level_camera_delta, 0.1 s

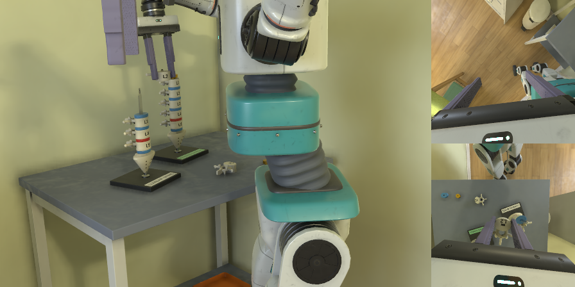R -159 217 1624, 11 98 -18, -86 0 -52, 44. L -140 77 853, 0 100 0, 0 0 100, 128. Base. Camera 1287, -1 26 97, 100 4 0

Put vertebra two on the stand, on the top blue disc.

R461488471499470501490 L500500500500500500500 B500500500
